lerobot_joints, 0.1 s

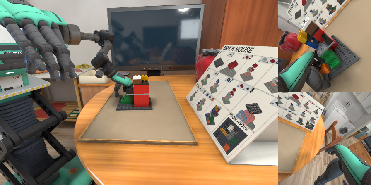R joints 99 50 -71 122 -117 93 -112, 498 -117 239, 0 0 -100, 100 -1 0, 96, tips 15 -12 123, 21 106 124, 4 107 126, -13 107 122, -28 104 102. L joints 91 70 -104 132 33 -85 92, 435 275 19, -7 15 -99, -91 -41 0, 16, tips 17 -25 107, 17 -67 108, 7 -46 62, -10 -43 56, -22 -42 51. Torso joints 189. Base. Camera 778 -288 287, -40 85 -34, 91 42 -3
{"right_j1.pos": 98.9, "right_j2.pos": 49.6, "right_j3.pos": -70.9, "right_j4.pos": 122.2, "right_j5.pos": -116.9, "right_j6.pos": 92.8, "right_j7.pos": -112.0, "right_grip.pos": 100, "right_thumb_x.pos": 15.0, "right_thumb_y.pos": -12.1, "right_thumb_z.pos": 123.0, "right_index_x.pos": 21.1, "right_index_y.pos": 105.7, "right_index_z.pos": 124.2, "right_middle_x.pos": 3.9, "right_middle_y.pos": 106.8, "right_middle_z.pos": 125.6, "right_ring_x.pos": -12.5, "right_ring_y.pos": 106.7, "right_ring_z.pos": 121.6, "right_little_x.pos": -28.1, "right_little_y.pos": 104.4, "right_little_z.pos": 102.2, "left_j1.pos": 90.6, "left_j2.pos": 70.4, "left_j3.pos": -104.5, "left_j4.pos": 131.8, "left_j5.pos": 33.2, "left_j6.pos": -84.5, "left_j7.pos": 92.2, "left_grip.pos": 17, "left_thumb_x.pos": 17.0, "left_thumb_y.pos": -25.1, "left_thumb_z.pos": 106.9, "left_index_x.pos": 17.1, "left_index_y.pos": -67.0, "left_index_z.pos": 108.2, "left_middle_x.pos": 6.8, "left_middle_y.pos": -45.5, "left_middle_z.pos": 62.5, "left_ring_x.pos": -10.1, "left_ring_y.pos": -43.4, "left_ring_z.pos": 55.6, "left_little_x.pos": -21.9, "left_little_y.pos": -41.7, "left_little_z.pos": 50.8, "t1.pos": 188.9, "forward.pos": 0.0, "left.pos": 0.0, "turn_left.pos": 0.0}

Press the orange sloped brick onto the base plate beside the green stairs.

{"right_j1.pos": 98.9, "right_j2.pos": 49.7, "right_j3.pos": -70.9, "right_j4.pos": 122.1, "right_j5.pos": -116.9, "right_j6.pos": 92.8, "right_j7.pos": -112.0, "right_grip.pos": 100, "right_thumb_x.pos": 14.9, "right_thumb_y.pos": -12.0, "right_thumb_z.pos": 123.1, "right_index_x.pos": 21.1, "right_index_y.pos": 105.6, "right_index_z.pos": 124.2, "right_middle_x.pos": 3.9, "right_middle_y.pos": 106.7, "right_middle_z.pos": 125.6, "right_ring_x.pos": -12.6, "right_ring_y.pos": 106.7, "right_ring_z.pos": 121.6, "right_little_x.pos": -28.2, "right_little_y.pos": 104.3, "right_little_z.pos": 102.2, "left_j1.pos": 90.5, "left_j2.pos": 70.1, "left_j3.pos": -104.5, "left_j4.pos": 131.4, "left_j5.pos": 33.3, "left_j6.pos": -84.4, "left_j7.pos": 92.2, "left_grip.pos": 1, "left_thumb_x.pos": 18.0, "left_thumb_y.pos": -39.1, "left_thumb_z.pos": 99.9, "left_index_x.pos": 20.1, "left_index_y.pos": -52.0, "left_index_z.pos": 101.2, "left_middle_x.pos": 6.8, "left_middle_y.pos": -45.1, "left_middle_z.pos": 62.7, "left_ring_x.pos": -10.2, "left_ring_y.pos": -43.7, "left_ring_z.pos": 55.4, "left_little_x.pos": -21.2, "left_little_y.pos": -41.0, "left_little_z.pos": 51.4, "t1.pos": 188.8, "forward.pos": 0.0, "left.pos": 0.0, "turn_left.pos": 0.0}
